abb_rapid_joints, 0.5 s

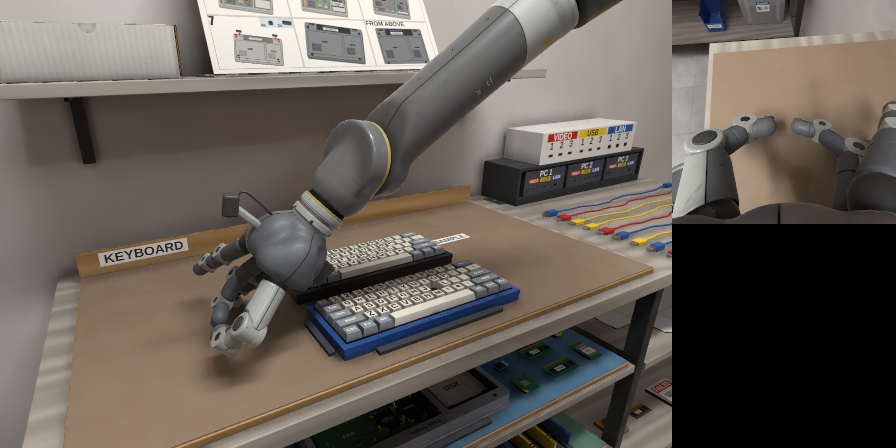R joints 58 54 62 122 -17 12 26, 610 105 51, 38 59 -71, 84 -54 0, 17, tips 0 -22 158, 30 124 157, 0 19 160, -30 122 159. Torso joints 686. Base. Camera 203 349 352, 61 -71 -35, -76 -65 -2
MoveAbsJ [58.2,53.5,61.5,121.8,-16.6,11.7,25.8], vmax, fine, tool0;
g_MoveTo 17.4;
Set_thumb [0.0,-21.5,158.2];
Set_index [30.3,124.4,157.2];
Set_middle [0.0,19.2,160.3];
Set_ring [-30.3,121.9,159.4];
Set_torso [686.0];
Set_base [0.0,0.0,0.0];

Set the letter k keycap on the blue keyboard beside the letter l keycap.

MoveAbsJ [58.9,53.0,62.6,121.6,-16.5,13.0,25.6], vmax, fine, tool0;
Set_thumb [0.0,-21.6,157.8];
Set_index [30.3,125.0,157.3];
Set_middle [0.0,19.5,160.6];
Set_ring [-30.3,124.4,156.9];
Set_base [0.1,0.0,0.0];
